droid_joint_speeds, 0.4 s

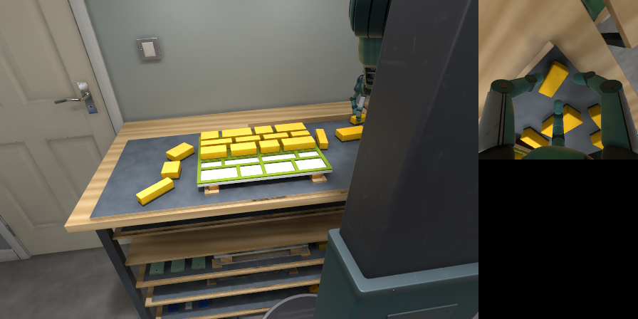R joints 37 48 48 33 -73 124, 578 -310 934, 0 0 -100, -96 -27 0, 57, tips 0 -37 153, 32 18 153, -32 18 152. Torso joints 738. Base. Camera -350 282 1404, 83 -7 -55, -12 -99 -5

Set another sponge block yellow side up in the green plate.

[0.00, 0.01, -0.08, 0.01, 0.06, -0.04, 0.61, 0.000, 0.000, 0.000, 0.000, 0.000, 0.000, 0.000, 0.000, 0.000, 0.000, 0.000, 0.000, 0.000]
